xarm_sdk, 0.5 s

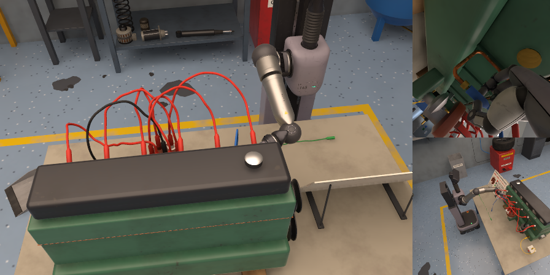R 588 -398 204, -28 -94 -20, 96 -26 -11, 2, tips 13 28 90, 15 48 92, 6 38 53, -8 37 47. Base. Camera 1333 -521 1102, -69 4 -72, 10 99 -4
arm.set_servo_cartesian([588.1, -397.5, 204.0, -152.3, 76.9, 102.0])
arm.set_gripper_position(22)
arm.move_thumb(13.5, 28.0, 89.7)
arm.move_index(15.3, 47.6, 91.8)
arm.move_middle(5.6, 37.9, 52.9)
arm.move_ring(-8.2, 36.7, 46.5)
base.move(0.0, 0.0, 0.0)

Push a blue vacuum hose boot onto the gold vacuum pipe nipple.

arm.set_servo_cartesian([587.4, -398.4, 194.9, -150.8, 76.5, 103.4])
arm.set_gripper_position(0)
arm.move_thumb(15.8, 42.8, 81.9)
arm.move_index(18.3, 32.5, 81.9)
arm.move_middle(5.6, 37.9, 53.0)
arm.move_ring(-8.2, 36.8, 46.6)
base.move(-0.1, 0.0, 0.0)
